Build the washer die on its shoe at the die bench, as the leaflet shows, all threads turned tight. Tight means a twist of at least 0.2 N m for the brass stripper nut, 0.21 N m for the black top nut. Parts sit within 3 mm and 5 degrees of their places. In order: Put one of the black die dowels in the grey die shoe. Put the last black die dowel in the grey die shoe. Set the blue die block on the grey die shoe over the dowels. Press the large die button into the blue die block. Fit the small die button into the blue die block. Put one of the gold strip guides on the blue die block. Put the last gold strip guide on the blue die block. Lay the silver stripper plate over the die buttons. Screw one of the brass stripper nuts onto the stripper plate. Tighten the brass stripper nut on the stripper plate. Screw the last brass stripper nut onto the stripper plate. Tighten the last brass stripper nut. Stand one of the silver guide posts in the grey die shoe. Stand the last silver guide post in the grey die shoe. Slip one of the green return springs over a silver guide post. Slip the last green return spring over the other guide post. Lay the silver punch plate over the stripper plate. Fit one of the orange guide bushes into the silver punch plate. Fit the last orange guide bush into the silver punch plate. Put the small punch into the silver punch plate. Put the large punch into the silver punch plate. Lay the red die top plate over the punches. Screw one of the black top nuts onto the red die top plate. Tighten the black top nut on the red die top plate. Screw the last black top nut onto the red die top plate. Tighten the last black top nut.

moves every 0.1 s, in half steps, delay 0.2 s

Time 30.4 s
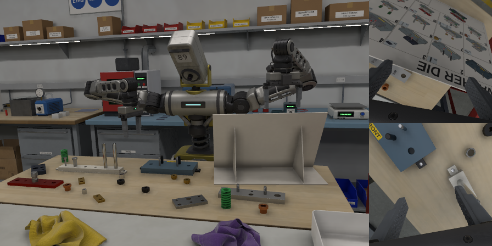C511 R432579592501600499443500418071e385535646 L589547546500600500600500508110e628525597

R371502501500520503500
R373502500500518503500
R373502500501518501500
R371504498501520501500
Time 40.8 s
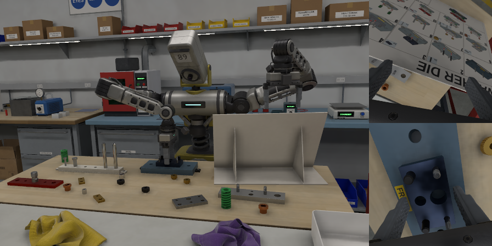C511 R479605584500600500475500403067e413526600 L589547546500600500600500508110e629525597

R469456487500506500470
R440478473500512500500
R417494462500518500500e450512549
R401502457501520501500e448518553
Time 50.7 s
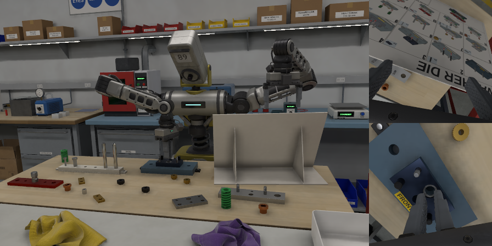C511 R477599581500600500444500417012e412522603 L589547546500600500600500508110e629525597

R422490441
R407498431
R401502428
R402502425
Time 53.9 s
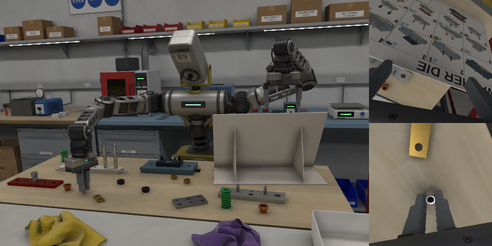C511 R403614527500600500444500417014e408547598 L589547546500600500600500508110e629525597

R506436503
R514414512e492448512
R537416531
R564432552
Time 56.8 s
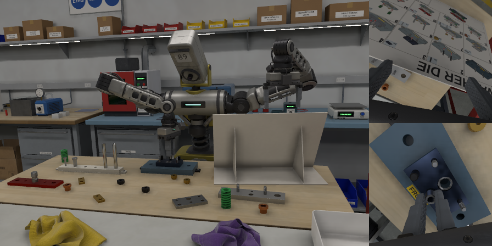C511 R480603588500600500444500417014e414522601 L589547546500600500600500508110e629525597

R500512500
R500512500
R500510500
R500506500
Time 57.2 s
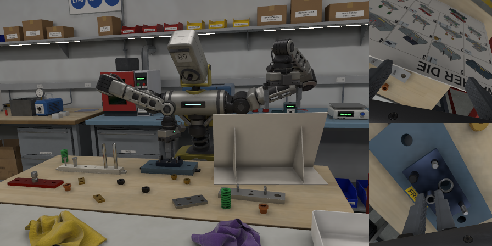C511 R480605588500600500444500417014e414523600 L589547546500600500600500508110e629525597

R500504500
hold
hold
hold
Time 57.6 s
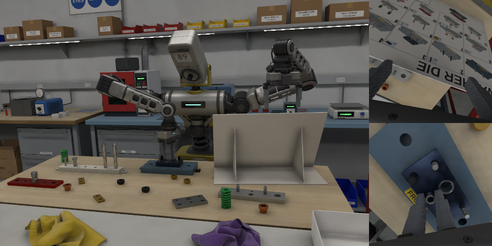C511 R480606588500600500444500417014e414524600 L589547546500600500600500508110e629525597

R500498500500528500500e504490502
R500498500500558500500
R500500500500568500500
R500500500500568500500
R500500500500568500500e508486503
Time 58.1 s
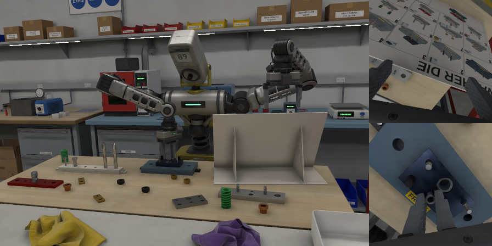C511 R480606588500600500423500436014e415522600 L589547546500600500600500508110e629525597

R500500500500564500510
R500500500500540500500
hold
R500500500500502500500
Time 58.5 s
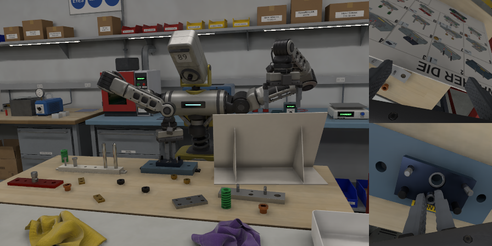C511 R480606588500600500402500478024e416520601 L589547546500600500600500508110e629525597

hold
R500492500
R500486500
R500488500
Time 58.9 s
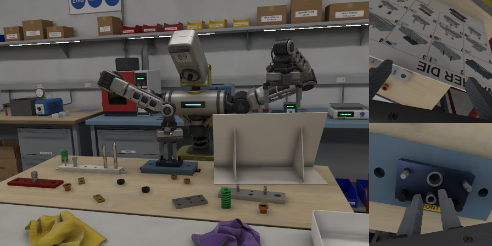C511 R480606588500600500402500481024e416520601 L589547546500600500600500508110e629525597

R500494500500500500476
hold
hold
hold
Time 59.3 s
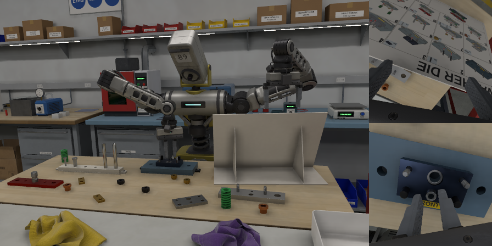C511 R480604588500600500402500481000e416519602 L589547546500600500600500508110e629525597

R500502500
R500508500
R500514500
R500516500
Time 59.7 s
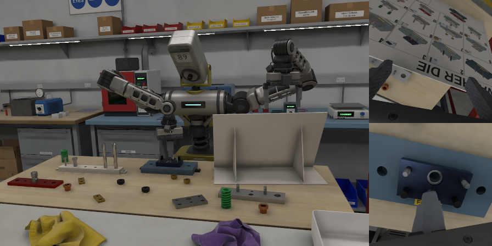C511 R480605588500600500402500481000e416519601 L589547546500600500600500508110e629525597

R500520500
R500526500
R500528500
R500528500
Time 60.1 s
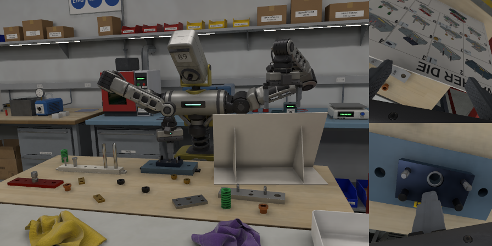C511 R480607588500600499402500481000e416520600 L589547546500600500600500508110e629525597

R500530500
R500532500
hold
hold
hold
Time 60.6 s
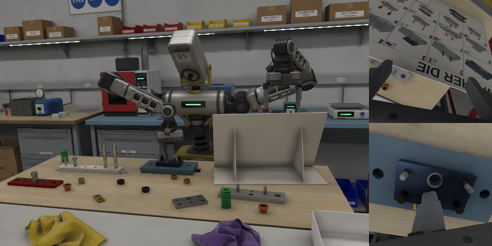C511 R480607588500600499402500481000e416521600 L589547547500600500600500508110e629525597

R500516500
R500502500
R500490500
R500476500e498482510
R500456500e495472518
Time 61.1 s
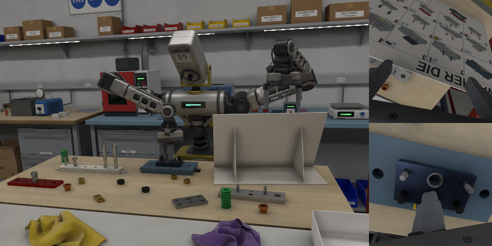C511 R480607588500600500402500481000e416521600 L589547546500600500600500508110e629525597

R499446499
R492456497
R478472493500500500537
R448488482500496500500
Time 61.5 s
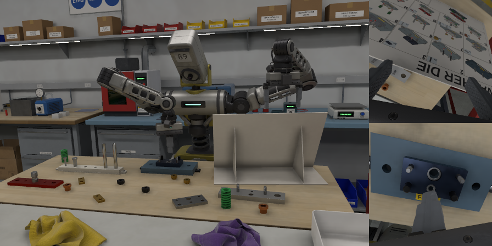C511 R479597588500600500402500481000e414516605 L589547546500600500600500508110e629525597

R419498471500494500500
R398502463500494500500
R389500458501494501500
R386500458501494501500e448530561
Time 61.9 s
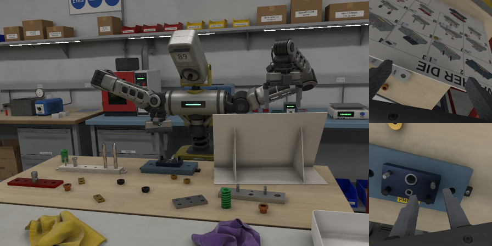C511 R463595582500600500403500477037e402521615 L589547546500600500600500508110e629525597

R386502458500494500500e458528558
R386500458499492501500e467528549
R386502458499492501500e476528536
R386508458499492501500e482524527
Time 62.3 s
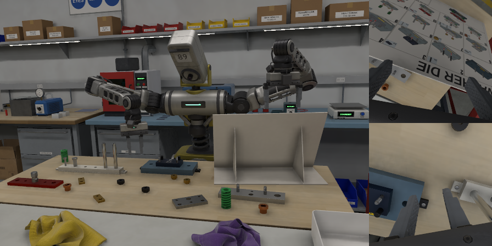C511 R438595574501600500404501473037e392528628 L589547546500600500600500508110e629525597

R384520456500494503500
R384536456500494503500
R386550458500492500500
R393554460500492500500
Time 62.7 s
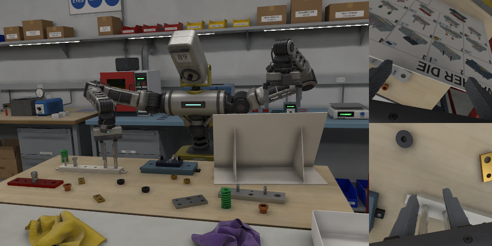C511 R412599565500600500405500468037e389533632 L589547546500600500600500508110e629525597

R405552465499494501500
R435538473
R463522483499498501500
R486508491
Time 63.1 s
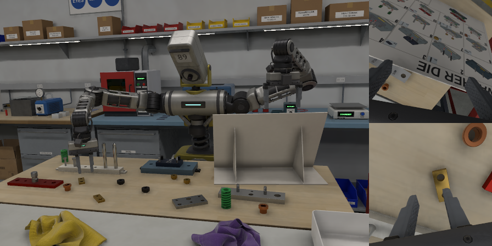C511 R392610558501600501407501464037e389539629 L589547546500600500600500508110e629525597

hold
hold
hold
hold
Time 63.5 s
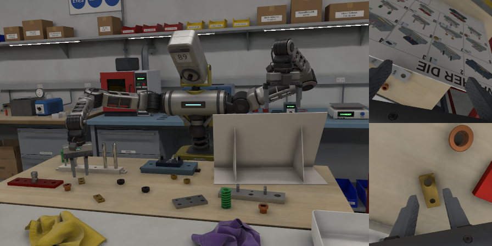C511 R390611557500600500407500463037e389540628 L589547546500600500600500508110e629525597

R500512500
R501522501e502500496
R501526501500502500500
R501522499
R500516500
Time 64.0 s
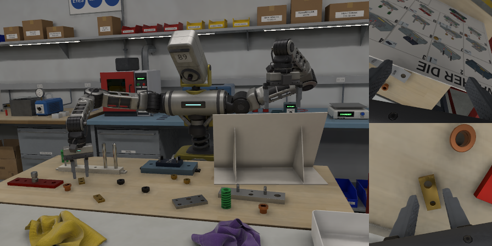C511 R390614558500600500407500463037e389540627 L589547546500600500600500508110e629525597

R500510500500500500463
hold
hold
hold
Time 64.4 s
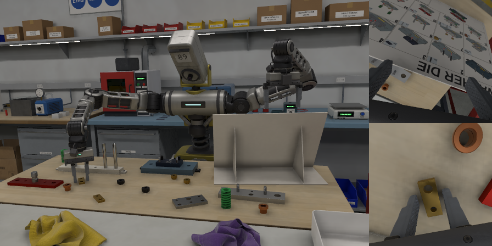C511 R390617558500600500407500464023e389541627 L589547546500600500600500508110e629525597

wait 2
R500500500
R500488500
R500472500
R503446500500498500500
R508422503500492500500
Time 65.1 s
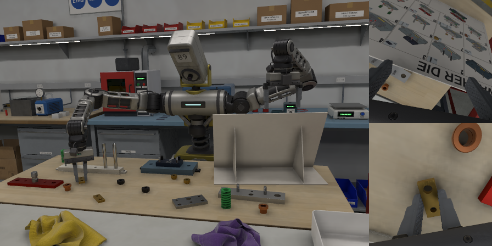C511 R390614557500600500407500464023e389540627 L589547546500600500600500508110e629525597

R529408511500474500500
R551406521500454500500
R572406529500434500500e500468521
R586412532500420500500e505464517
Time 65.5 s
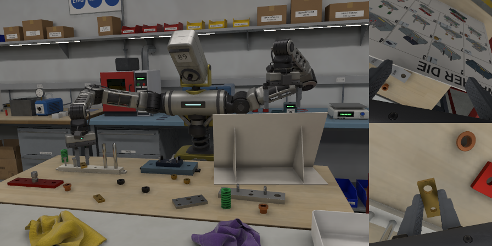C511 R396596560500600499415500447023e389535632 L589547546500600500600500508110e629525597

R593430537503414500500
R596450537503412500500
R596474537501412499500
R596492537501412499500
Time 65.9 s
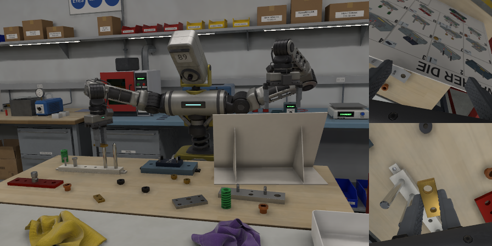C511 R416580567499600500463500407023e390529634 L589547546500600500600500508110e629525597

R596500537501412499500e509486483
R596502537501412499500e514482479
R596500537500412500500e517484471
R596502537501412499500e520488463
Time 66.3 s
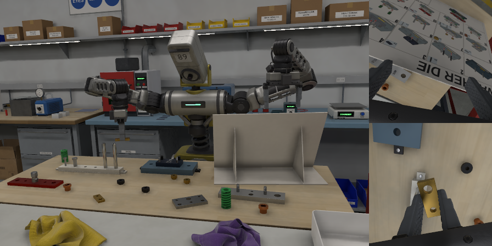C511 R437579575499600500530500404023e392526631 L589547546500600500600500508110e629525597

R593510537501414499500e526486457
R593522537500416497500e531490450
R585540534501422499500e532500443
R571558527500434500500e534510442
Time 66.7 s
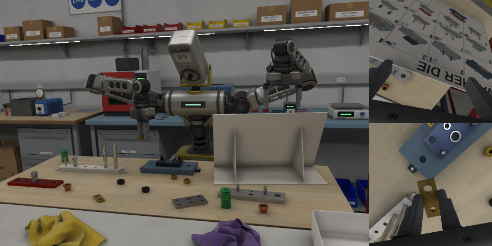C511 R458581583500600500582500443023e397523621 L589547546500600500600500508110e629525597

R547568516499458499500e523520454
R524564508500480497500e513524469
R508546503501492499500
R501526501
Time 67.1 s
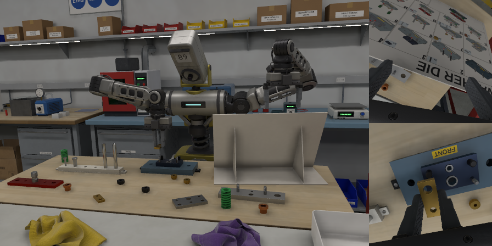C511 R469595587500600500597500475023e403526611 L589547546500600500600500508110e629525597

R500512500
hold
hold
hold
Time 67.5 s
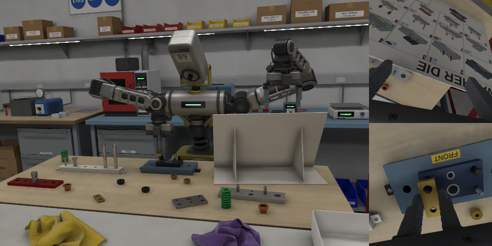C511 R470599587500600500597500476023e403528609 L589547546500600500600500508110e629525597

R497500500
R496502501
R497506503
R499510501
R500510500
R500508500
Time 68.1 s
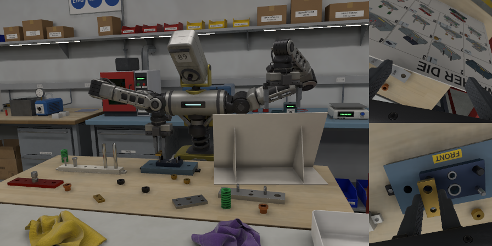C511 R469600587500600500597500476023e402529609 L589547546500600500600500508110e629525597

R500508500
R500510500
R500510500
R500510500
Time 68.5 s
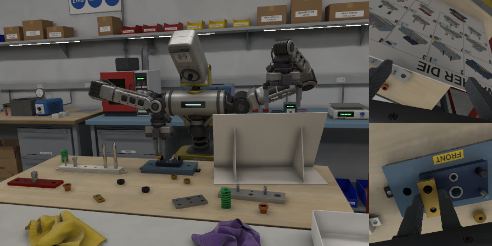C511 R469602587500600500597500476023e402530609 L589547546500600500600500508110e629525597

R500510500
R500512500
R500510500
R500508500
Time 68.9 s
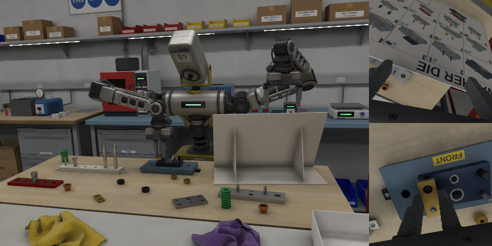C511 R469604587500600500597500476023e403531608 L589547546500600500600500508110e629525597

R500508500
R500510500
R500508500
hold
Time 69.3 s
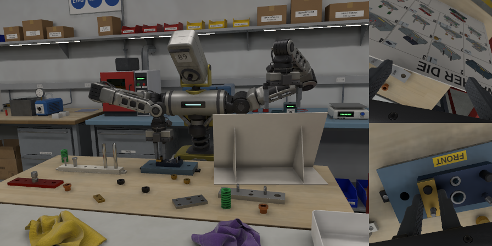C511 R469606587500600500597500476023e403532607 L589547546500600500600500508110e629525597

hold
R500502500500500500510
R500502500500500500509
hold
hold
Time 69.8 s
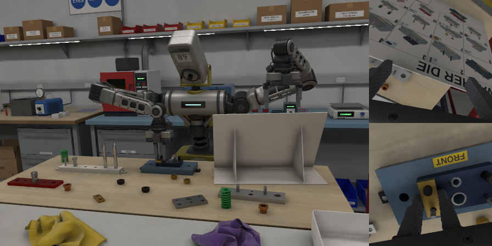C511 R469607587500600500597500476033e403533607 L589547546500600500600500508110e629525597

R500492500
R500478500
R500454500
R499428499e496460522
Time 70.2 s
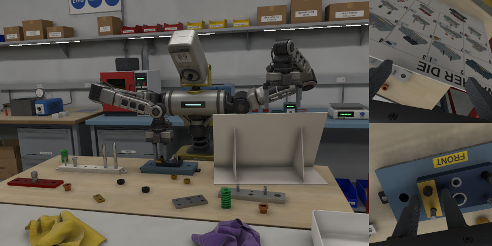C511 R469606587500600500597500476032e402532608 L589547546500600500600500508110e629525597

R490420495500508500500
R474432489500524500500
R447456478500544500505
R418480464500568500500
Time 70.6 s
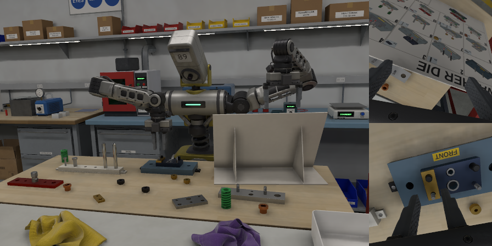C511 R468591586500600500596500471032e401525614 L589547546500600500600500508110e629525597

R400496456500584500500e462514556
R393502451500590500500e469512552
R390502451501592501500
R389500452501594501500
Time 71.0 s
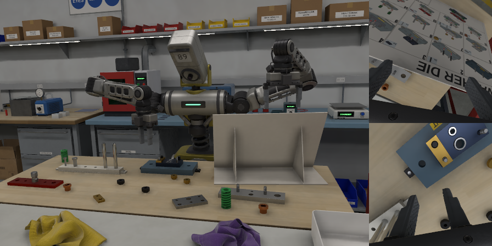C511 R449587579501600500567499426037e393527626 L589547546500600500600500508110e629525597

R390504451499594501500
R390512451499592501500
R389524450500592503500e496510504
R390538451501594501500e500510492
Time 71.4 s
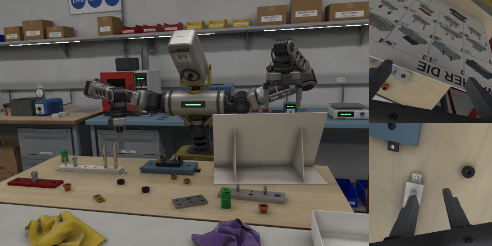C511 R424587569501600500502500400037e389532632 L589547546500600500600500508110e629525597

R390546451499594501500e502516482
R389554450500592503500e506520471
R393554451500590503500e510520461
R400548453499584501500e515520454
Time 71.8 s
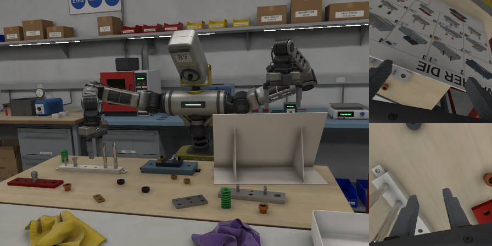C511 R400596559501600500436501423037e390535628 L589547546500600500600500508110e629525597

R421536461499568501500
R452522474499544501500
R478510485499522501500
R492504494
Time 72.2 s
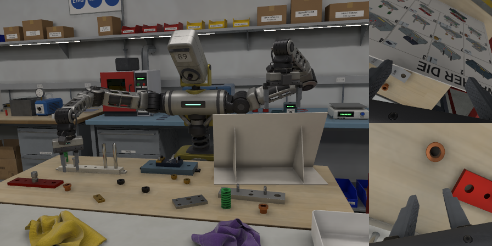C511 R380605551501600501404501471037e392539620 L589547546500600500600500508110e629525597

hold
hold
B500500501
B500500509
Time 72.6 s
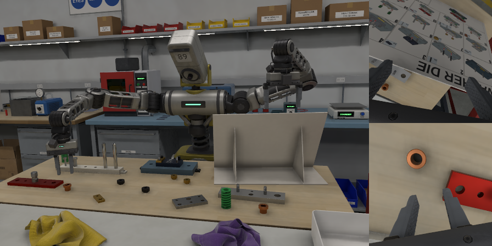C511 R378606549500600500403500476037e393539619 L589547546500600500600500508110e629525597

B499500524
R503498497 L503500500 B498500541
B497500554
R503500497 L503500503 B497500562
